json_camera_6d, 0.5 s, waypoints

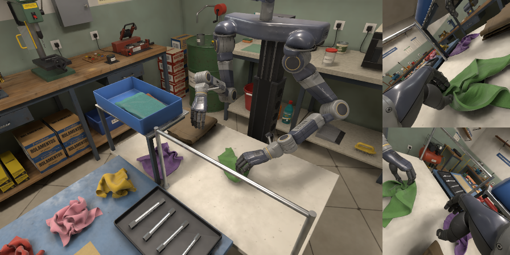R 57 -19 1152, 1 90 44, -17 43 -89, 56, tips 15 11 124, 21 82 125, 4 82 125, -13 83 122, -28 85 109. L 241 198 1078, -36 78 51, 93 23 29, 21, tips 15 -29 124, 21 -65 125, 4 -64 125, -12 -66 121, -28 -67 110. Base. Camera 845, -5 -81 -58
{"right": {"position": [0.057, -0.019, 1.152], "rotation": [0.985, 0.065, -0.160, -0.172, 0.432, -0.885], "gripper": 0.056, "thumb": [0.015, 0.011, 0.124], "index": [0.021, 0.082, 0.125], "middle": [0.004, 0.082, 0.125], "ring": [-0.013, 0.083, 0.122], "little": [-0.028, 0.085, 0.109]}, "left": {"position": [0.241, 0.198, 1.078], "rotation": [-0.110, -0.580, 0.807, 0.927, 0.234, 0.294], "gripper": 0.021, "thumb": [0.015, -0.029, 0.124], "index": [0.021, -0.065, 0.125], "middle": [0.004, -0.064, 0.125], "ring": [-0.012, -0.066, 0.121], "little": [-0.028, -0.067, 0.110]}, "base": [0.000, 0.000, 0.000]}

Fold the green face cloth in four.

{"right": {"position": [0.057, -0.019, 1.152], "rotation": [0.985, 0.065, -0.160, -0.172, 0.432, -0.885], "gripper": 0.056, "thumb": [0.015, 0.011, 0.124], "index": [0.021, 0.082, 0.125], "middle": [0.004, 0.082, 0.125], "ring": [-0.013, 0.083, 0.122], "little": [-0.028, 0.085, 0.109]}, "left": {"position": [0.241, 0.197, 1.076], "rotation": [-0.110, -0.580, 0.807, 0.927, 0.234, 0.294], "gripper": 0.011, "thumb": [0.015, -0.034, 0.124], "index": [0.021, -0.060, 0.125], "middle": [0.004, -0.059, 0.125], "ring": [-0.012, -0.061, 0.121], "little": [-0.028, -0.061, 0.110]}, "base": [0.000, 0.000, 0.000]}
